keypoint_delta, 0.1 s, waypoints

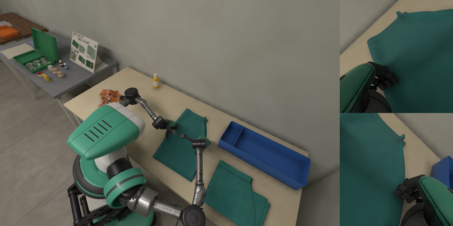R 199 931 552, -1 100 -1, 51 2 86, 69, tips 15 5 125, 21 89 126, 4 89 125, -12 90 122, -28 91 108. L 20 935 671, -1 100 -1, -62 -2 -78, 69, tips 15 -5 125, 21 -89 125, 4 -89 125, -13 -90 122, -27 -91 109. Base. Camera 1761, 1 74 68, 100 -1 0

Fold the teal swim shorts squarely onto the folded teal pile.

R499512499499501497503500505t500500500i500500500m500501500r500500500l500500500 L500513500498499496504500503t500500500i500500500m500500500r500500500l500500500 B500500500
